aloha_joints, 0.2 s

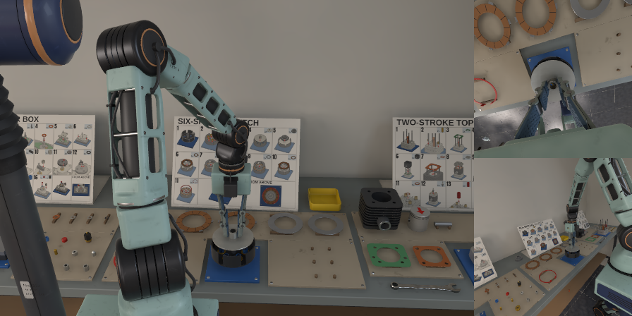R joints -20 22 -42 124 22 42 -37, 397 -110 117, 0 0 -100, 1 -100 0, 23. Torso joints 364. Base. Camera -544 -196 824, 88 7 -47, 7 -100 -2
[-0.353, 0.375, -0.738, 2.168, 0.382, 0.727, -0.650, 0.17, 0.364, 0.000, 0.000, 0.000]

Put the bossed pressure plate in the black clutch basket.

[-0.345, 0.385, -0.729, 2.174, 0.392, 0.713, -0.658, 0.11, 0.364, 0.000, 0.000, 0.000]
